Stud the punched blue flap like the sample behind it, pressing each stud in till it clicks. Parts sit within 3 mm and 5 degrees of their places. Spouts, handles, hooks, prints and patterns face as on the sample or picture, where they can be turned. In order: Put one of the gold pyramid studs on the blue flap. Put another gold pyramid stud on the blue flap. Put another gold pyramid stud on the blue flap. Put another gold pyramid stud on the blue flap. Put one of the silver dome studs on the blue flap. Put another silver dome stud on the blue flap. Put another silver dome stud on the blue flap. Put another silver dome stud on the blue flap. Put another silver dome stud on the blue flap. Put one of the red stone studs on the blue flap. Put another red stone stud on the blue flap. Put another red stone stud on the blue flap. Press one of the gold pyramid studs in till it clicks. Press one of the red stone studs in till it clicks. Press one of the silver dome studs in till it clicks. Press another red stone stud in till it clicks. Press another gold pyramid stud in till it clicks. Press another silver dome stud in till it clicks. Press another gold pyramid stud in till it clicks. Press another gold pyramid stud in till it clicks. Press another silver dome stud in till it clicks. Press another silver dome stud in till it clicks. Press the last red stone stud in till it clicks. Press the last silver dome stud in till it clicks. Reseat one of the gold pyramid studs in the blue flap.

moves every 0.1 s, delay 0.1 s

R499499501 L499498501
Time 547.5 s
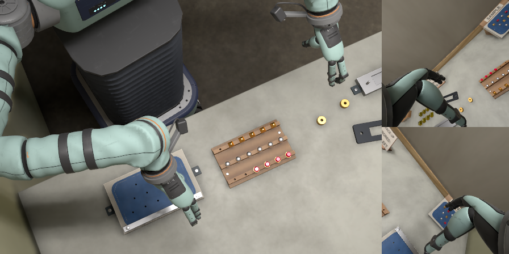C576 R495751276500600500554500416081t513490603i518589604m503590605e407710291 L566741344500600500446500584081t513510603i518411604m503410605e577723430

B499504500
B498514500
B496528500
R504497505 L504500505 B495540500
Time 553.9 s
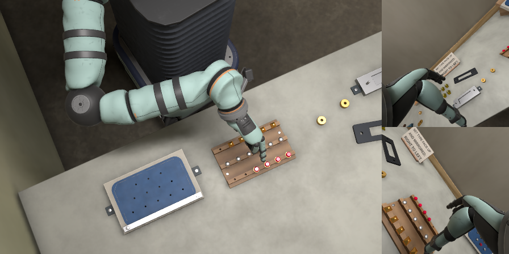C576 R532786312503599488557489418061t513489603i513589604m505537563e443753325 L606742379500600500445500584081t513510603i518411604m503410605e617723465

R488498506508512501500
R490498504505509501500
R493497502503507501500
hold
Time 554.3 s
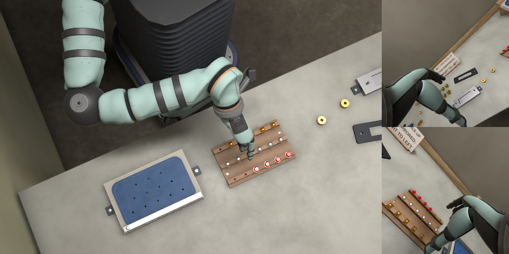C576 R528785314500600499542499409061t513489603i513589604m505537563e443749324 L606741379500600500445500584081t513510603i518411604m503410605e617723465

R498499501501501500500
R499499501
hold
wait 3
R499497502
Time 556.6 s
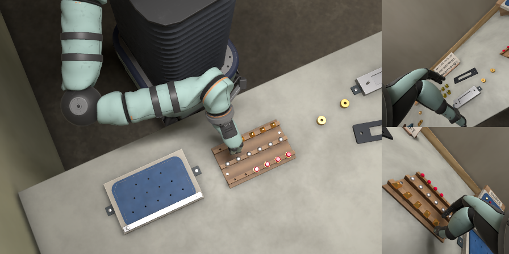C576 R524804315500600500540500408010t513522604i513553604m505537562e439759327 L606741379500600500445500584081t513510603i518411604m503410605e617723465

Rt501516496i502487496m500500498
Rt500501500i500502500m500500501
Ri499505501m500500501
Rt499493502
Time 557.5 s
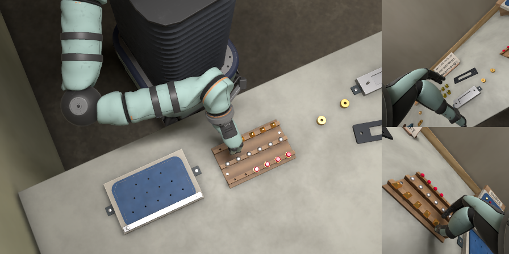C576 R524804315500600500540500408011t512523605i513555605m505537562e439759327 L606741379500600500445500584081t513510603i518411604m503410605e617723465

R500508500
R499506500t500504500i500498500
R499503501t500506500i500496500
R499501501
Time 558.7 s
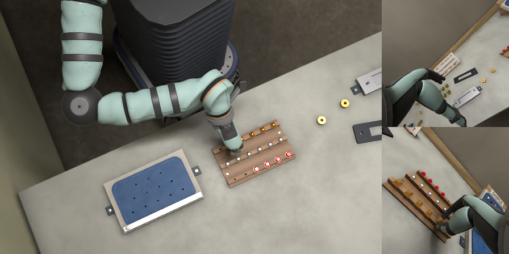C576 R524805315500600500540500408002t513529604i513550605m505537560e440761328 L606741379500600500445500584081t513510603i518411604m503410605e617723465

R476485480
R468490473m500500497
R465494469
R464497468
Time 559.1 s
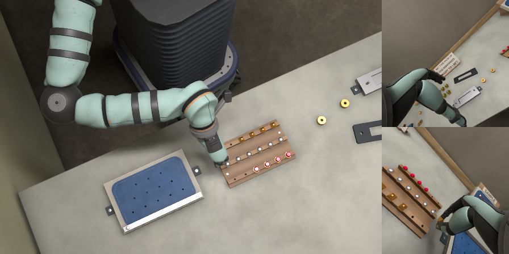C576 R513800305500600500540500408002t513529604i514550605m506537556e430755327 L606741379500600500445500584081t513510603i518411604m503410605e617723465

R464500469m500500498
R466502470
R472505475
R478507482m500501498
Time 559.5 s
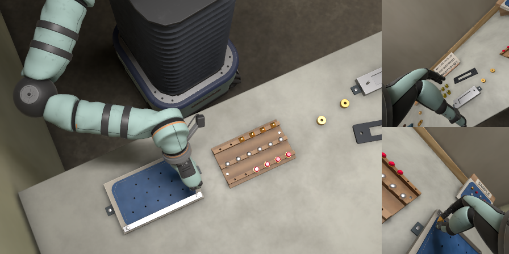C576 R498801291500600500540500408002t513529604i514550605m506537554e417751330 L606741379500600500445500584081t513510603i518411604m503410605e617723465

R487507490
R495507496
R499504500
R500501501
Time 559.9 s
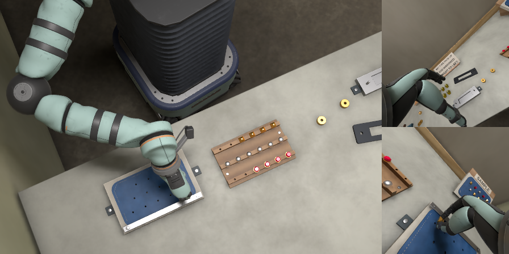C576 R494804286500600500540500408002t513529604i514550605m506538553e413751331 L606741379500600500445500584081t513510603i518411604m503410605e617723465

hold
R499499501
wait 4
Rt502510497
hold
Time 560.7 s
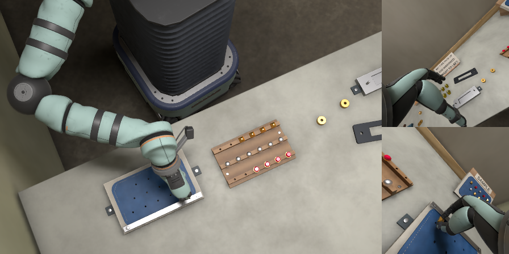C576 R493805286500600500540500408002t513529604i514550605m506538553e413752331 L606741379500600500445500584081t513510603i518411604m503410605e617723465

hold
R500499502
R500501503
R499502503
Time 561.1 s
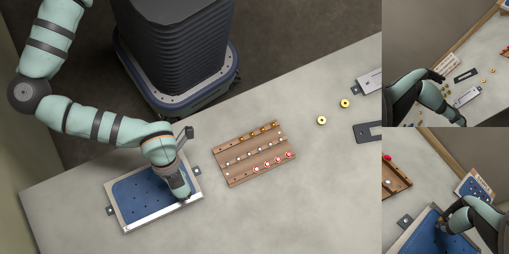C576 R494805286500600500540500408002t513529605i514550605m506538553e413752331 L606741379500600500445500584081t513510603i518411604m503410605e617723465

R499503502
R500502501
R500501501
hold
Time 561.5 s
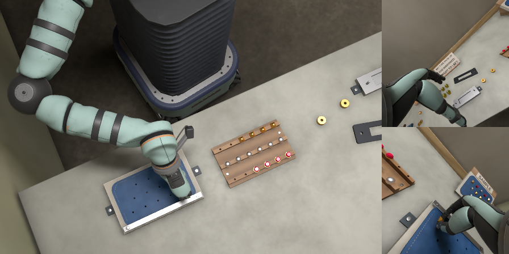C576 R494807287500600500540500408002t513529605i514550605m506538553e413753332 L606741379500600500445500584081t513510603i518411604m503410605e617723465

hold
Rt501508498i500493498
Rt500503499i500497499
Rt500499500i500501500
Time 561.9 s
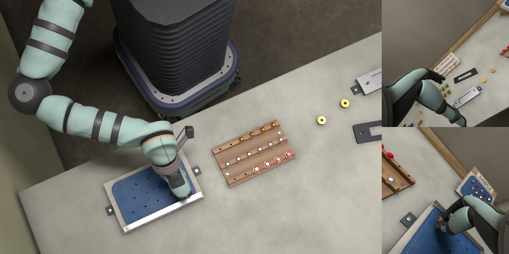C576 R494807287500600500540500408002t513529605i513551605m506538553e413753332 L606741379500600500445500584081t513510603i518411604m503410605e617723465

Rt500499500
Rt500498500i500502500
Rt500498500i500502500
Rt500496500i500504500
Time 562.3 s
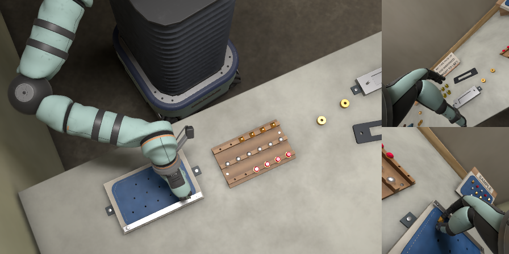C576 R494807287500600500540500408006t513527605i513552605m506538553e413753332 L606741379500600500445500584081t513510603i518411604m503410605e617723465

hold
hold
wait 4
R499497501
R500495501
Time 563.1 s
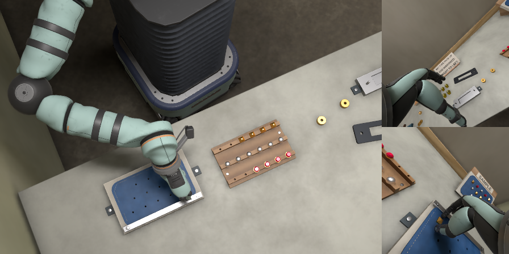C576 R494807287500600500540500408011t513524605i513556605m506538553e413753332 L606741379500600500445500584081t513510603i518411604m503410605e617723465

R500491501i500499500m500499503
R502487503m500500505e503492497
R510485510m500500505
R520486517i499500500m500500505
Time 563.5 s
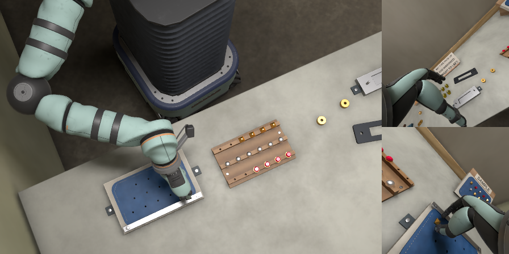C576 R494804287500600500540500408010t513524605i513555605m506537555e413750331 L606741379500600500445500584081t513510603i518411604m503410605e617723465

R529490525
R535493530
R538496532m500500502
R539498532
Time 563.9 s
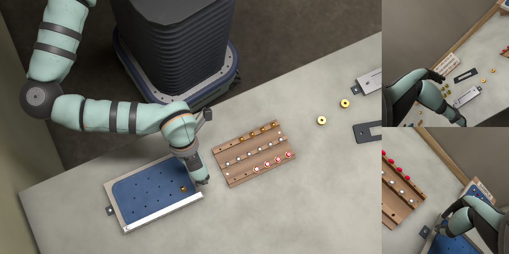C576 R506800297500600500540500408010t513524605i513555605m506537560e422752328 L606741379500600500445500584081t513510603i518411604m503410605e617723465

R538500532
R536501532m500500501
R531503528
R525505522
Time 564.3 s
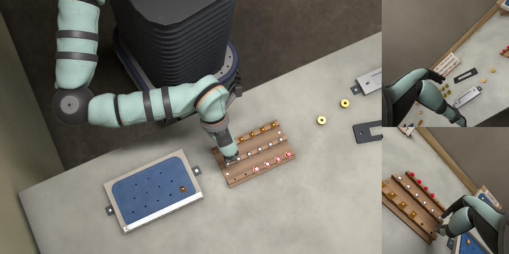C576 R523800311500600500540500408010t513524605i513555605m506537561e438757327 L606741379500600500445500584081t513510603i518411604m503410605e617723465

R517505515
R508505508
R502504503
R500502502
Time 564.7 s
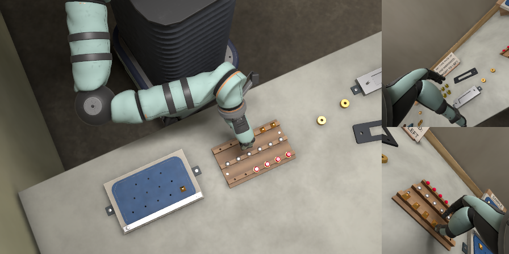C576 R531803318500600500540500408010t513524605i513555605m506537562e447760328 L606742379500600500445500584081t513510603i518411604m503410605e617723465

hold
hold
hold
R499503500
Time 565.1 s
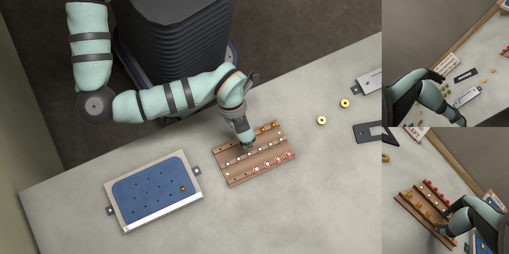C576 R531804319500600500540500408010t513524605i513555605m506537562e447761328 L606741379500600500445500584081t513510603i518411604m503410605e617723465

R499507500
R499507500
R499506500t500504500i500497500
R499504501t500506500i501495500
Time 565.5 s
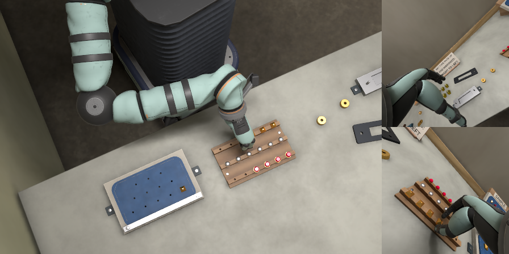C576 R531807318500600500540500408010t513524605i513555605m506537562e447763328 L606741379500600500445500584081t513510603i518411604m503410605e617723465

Ri501495500
Rt500505500i501494500
Rt500501499i500498499
R499499500t500505498i500495498
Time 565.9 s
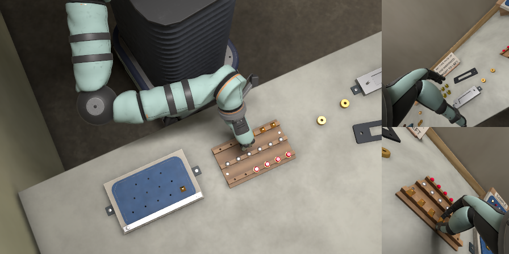C576 R531808319500600500540500408003t513528605i513551606m506537562e447763329 L606741379500600500445500584081t513510603i518411604m503410605e617723465

R499498500t500510497i501491497m500499498
R499493501t501512496i502490496m500500497
R497487500
R490483495i501490496m500500497e492487495
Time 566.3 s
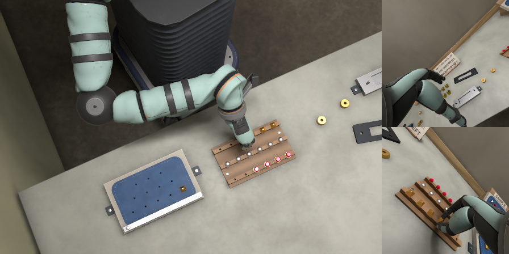C576 R531806319500600500540500408002t513529604i513550605m506537560e447763329 L606742379500600500445500584081t513510603i518411604m503410605e617723465

R480481488
R468485481m500500497
R460491475
R456495472
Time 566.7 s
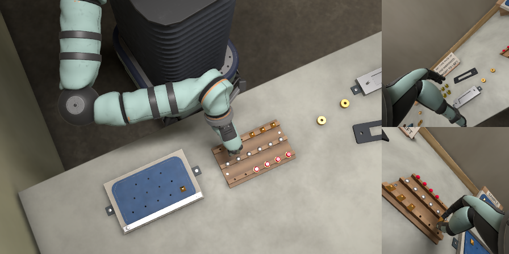C576 R521800312500600500540500408002t513530604i513550605m506537557e438757327 L606742379500600500445500584081t513510603i518411604m503410605e617723465

R455497472i502489497m500500498
R456498472
R456498472500500501500
R456498472m500500498
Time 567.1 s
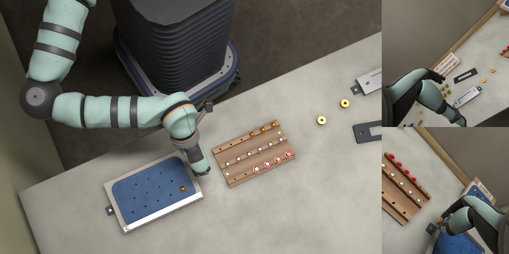C576 R502799299500600500540500408002t513530604i513550605m506537555e420752329 L606741379500600500445500584081t513510603i518411604m503410605e617723465

R456499473
R456499473
R457499472
R457501472
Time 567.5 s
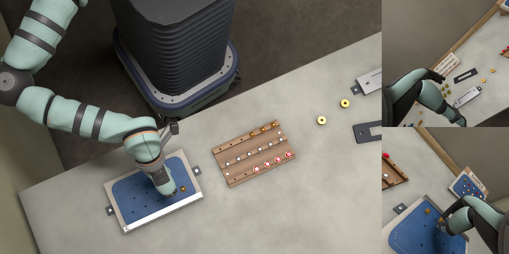C576 R483799286500600500540500408002t513530604i514550605m506537553e406745334 L606741379500600500445500584081t513510603i518411604m503410605e617723465

R458502473
R464504478
R473506484
R484507490
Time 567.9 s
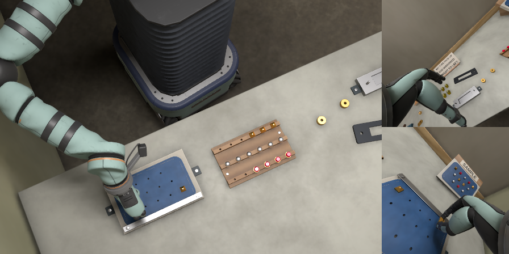C576 R466801275500600500540500408002t513530604i514550605m506537553e398740338 L606741379500600500445500584081t513510603i518411604m503410605e617723465

R493507496
R498505500
hold
R500499502
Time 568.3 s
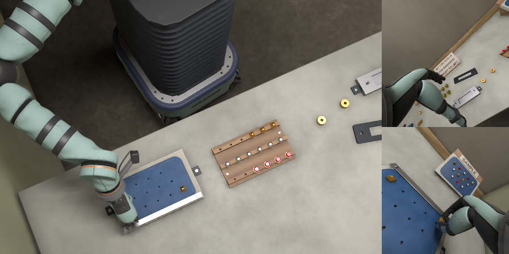C576 R463805272499600500540500408002t513530604i514550605m506537553e397741339 L606741379500600500445500584081t513510603i518411604m503410605e617723465

hold
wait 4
R501498501
hold
hold
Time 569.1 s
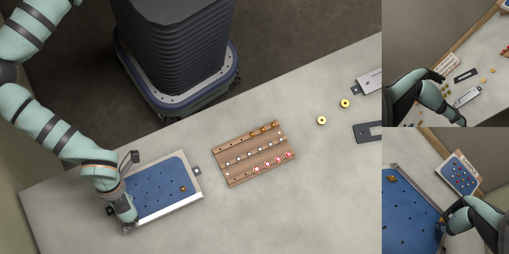C576 R463805273499600500540500408002t513530604i514550605m506537553e397742339 L606741379500600500445500584081t513510603i518411604m503410605e617723465

hold
R500499502
R500501502
R500502502
R500502502
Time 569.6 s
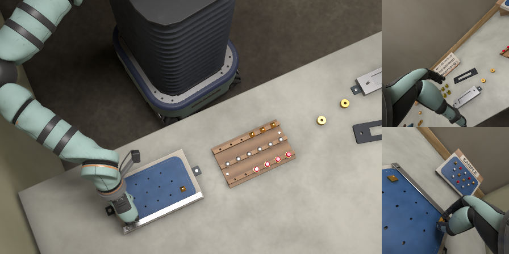C576 R463805273499600500540500408002t513530604i514550605m506537553e398742339 L606741379500600500445500584081t513510603i518411604m503410605e617723465

R500502501
R499501501
R499500501
Rt502510497m500501500
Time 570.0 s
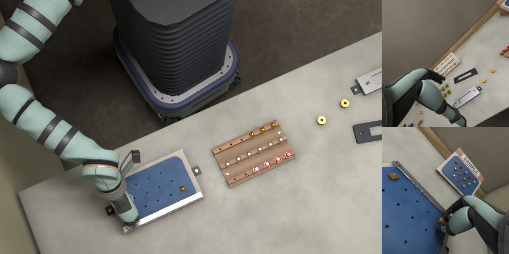C576 R463807273499600500540500408002t513530604i514550605m506537553e398743339 L606741379500600500445500584081t513510603i518411604m503410605e617723465

hold
hold
R500498501t501505498i501494498
Rt499500500i500501500m500499500
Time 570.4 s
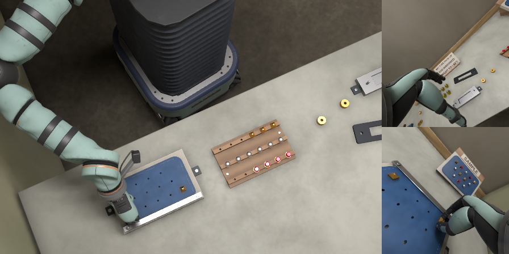C576 R463807273499600500540500408002t514529604i514550605m506538553e398743339 L606741379500600500445500584081t513510603i518411604m503410605e617723465

Rt500499500
Rt500499500i500502500
Rt500498500i500502500
Rt500497500i500503500
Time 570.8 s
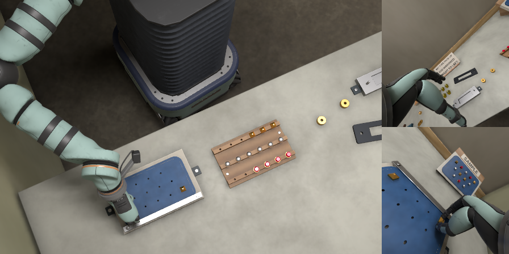C576 R463807273499600500540500408005t513527604i514552606m506537553e398743339 L606741379500600500445500584081t513510603i518411604m503410605e617723465

Rt500497500
Rt500497500m500500504
Rm500500505
Rm499500505
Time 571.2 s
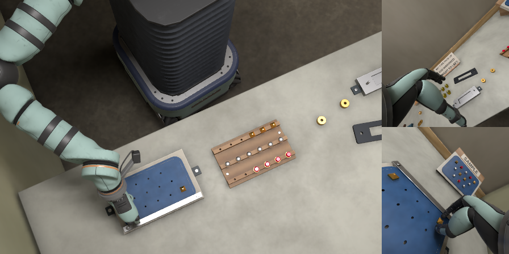C576 R463807273499600500540500408009t513524604i513555606m506537555e398743339 L606741379500600500445500584081t513510603i518411604m503410605e617723465

Ri499501500m499500505
Rm500500502
R500497501m500500502
R500496501m500500502
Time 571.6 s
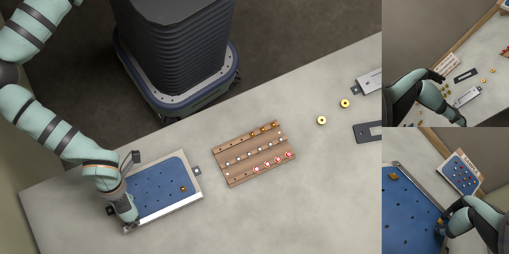C576 R463807273499600500540500408010t513524604i513556606m505537560e398743339 L606741379500600500445500584081t513510603i518411604m503410605e617723465

R500493502
R501488502m500500502
R508485506
R519486513e505496496
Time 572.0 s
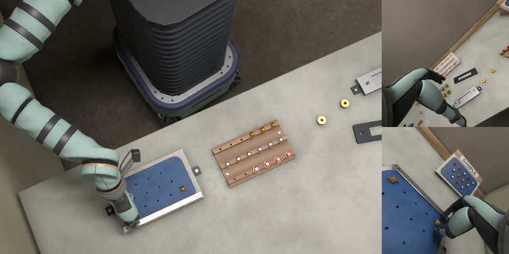C576 R464803273499600500540500408010t513524604i513556606m505537562e397741339 L606741379500600500445500584081t513510603i518411604m503410605e617723465

R530489520
R539491526
R544494529
R545497530
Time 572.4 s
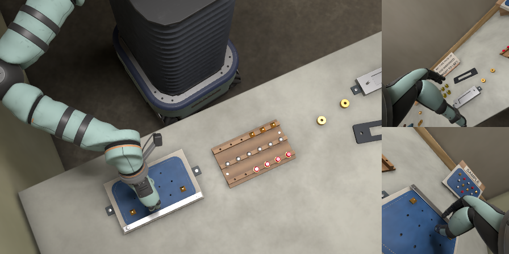C576 R478799283499600500540500408010t513524604i513556606m505537562e401742336 L606741379500600500445500584081t513510603i518411604m503410605e617723465

R545498530
R545498529
R545499530
R545499530
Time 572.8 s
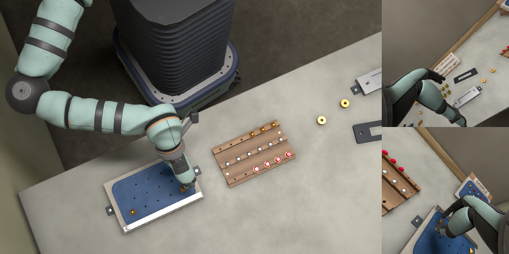C576 R498799296499600500540500408010t513524604i513556606m505537562e413749331 L606741379500600500445500584081t513510603i518411604m503410605e617723465

R545498530
R544498530
R544500530
R544501529e547508497
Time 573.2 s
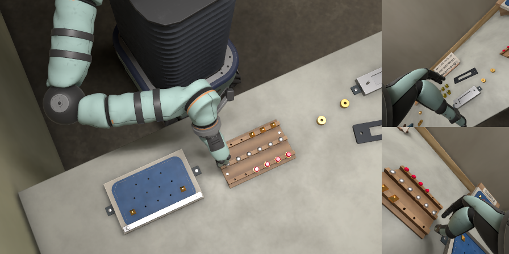C576 R518799309499600500540500408010t513524604i513556606m505537562e431755327 L606741379500600500445500584081t513510603i518411604m503410605e617723465

R541502527
R534504523
R524505517
R514505510
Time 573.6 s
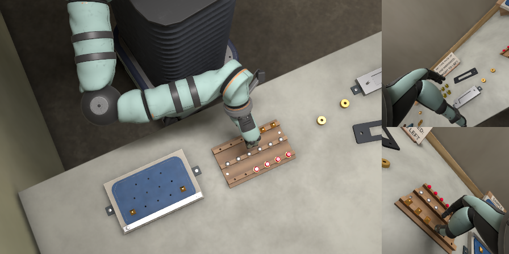C576 R535801320499600500540500408010t513524604i513556606m505537562e450759327 L606742379500600500445500584081t513510603i518411604m503410605e617723465

R506505506
R501503502
hold
R499499501
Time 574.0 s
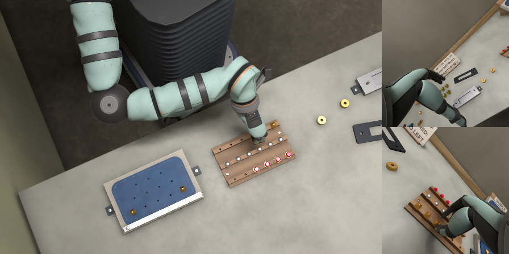C576 R538804322499600500540500408010t513524604i513556606m505537562e455761329 L606741379500600500445500584081t513510603i518411604m503410605e617723465

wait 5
R498499500
hold
R498498500
hold
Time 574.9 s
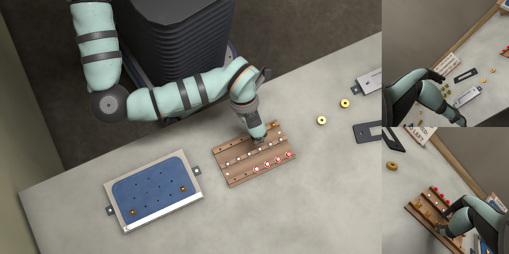C576 R538804322499600500540500408010t513524604i513556606m505537562e455761329 L606741379500600500445500584081t513510603i518411604m503410605e617723465

hold
R499503501
R499507501
R499507500
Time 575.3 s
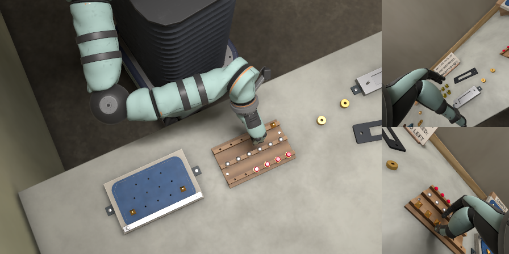C576 R538805322499600500540500408010t513524604i513556606m505537562e455761329 L606741379500600500445500584081t513510603i518411604m503410605e617723465

R499506500t500502500i500496500
R499504501t500504500i501494500
R499502501t500504500i501494500
Rt500504500i501493500
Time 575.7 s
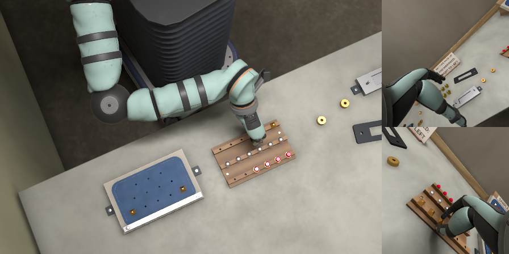C576 R538808322499600500540500408006t513526604i513552606m505537562e455763329 L606741379500600500445500584081t513510603i518411604m503410605e617723465

Rt499504500i500494500
Rt500502499i500496498
R498498500t501506498i501493497m500500498
R498493500t501511496i502489495m500500497
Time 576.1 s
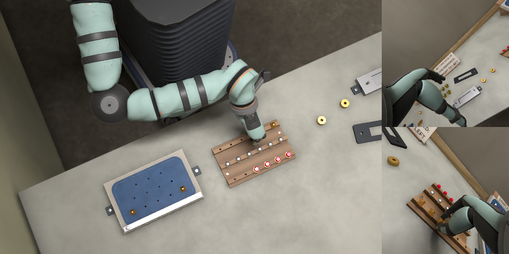C576 R538808322499600500540500408004t513527605i513549606m505537562e455763329 L606741379500600500445500584081t513510603i518411604m503410605e617723465

R497488500
R491483496m500500497
R482481491t501511497
R470485485m500500497
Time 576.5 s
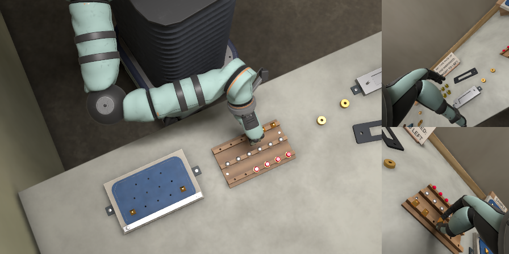C576 R535803320500600500540500408002t513528604i513548605m505537559e453761328 L606742379500600500445500584081t513510603i518411604m503410605e617723465

R461490480
R457494478
R456496478m500500498
R456498478
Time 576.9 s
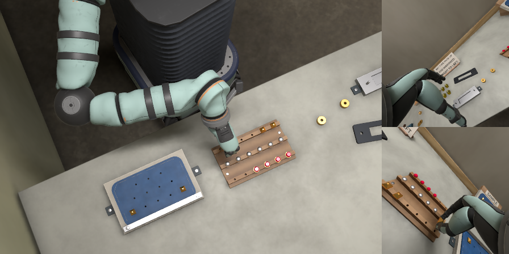C576 R519799311500600500540500408002t513528604i513548605m505537556e437757327 L606741379500600500445500584081t513510603i518411604m503410605e617723465

R457498477
R457498477m500500498e461485509
R457499478e464483510
R458499478e468483511
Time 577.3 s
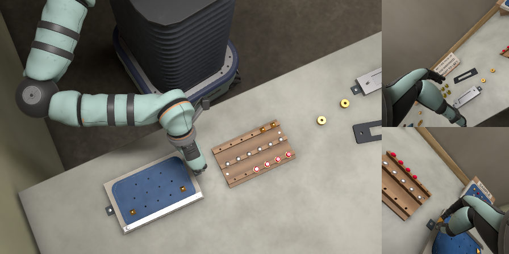C576 R500799300500600500540500408002t513528604i513548605m506537554e418751329 L606741379500600500445500584081t513510603i518411604m503410605e617723465

R457500478
R457500478
R458502479
R465504482
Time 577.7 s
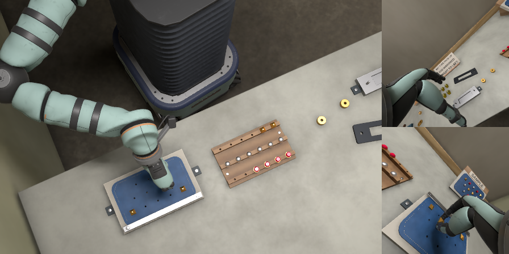C576 R481800290500600500540500408002t513528604i513549605m506537554e403743335 L606741379500600500445500584081t513510603i518411604m503410605e617723465

R474506487
R484507493
R493507497
R498504499
